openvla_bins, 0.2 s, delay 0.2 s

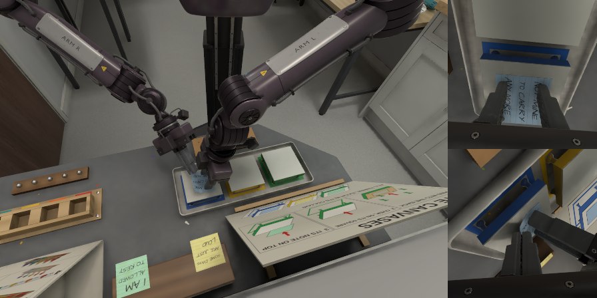R -89 56 628, 47 86 19, 81 -34 -48, 0. L -47 82 624, -28 59 76, 27 80 -53, 36. Base. Camera 1415, 2 -56 -83

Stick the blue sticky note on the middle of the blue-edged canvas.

128 128 128 128 128 128 40 128 128 128 128 128 128 83 128 128 128
